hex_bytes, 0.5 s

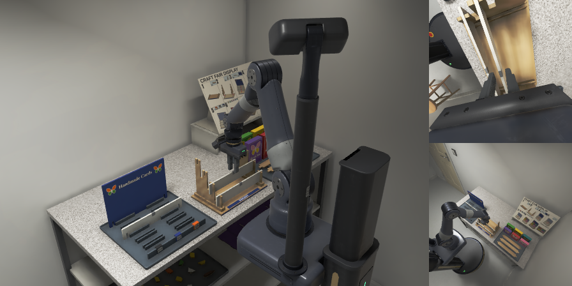R 60 888 1453, 0 100 0, -70 0 72, 24. Base. Camera 1821, -1 46 89, 100 2 0

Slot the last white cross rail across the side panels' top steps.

BE089F5F3800800800C77800800800
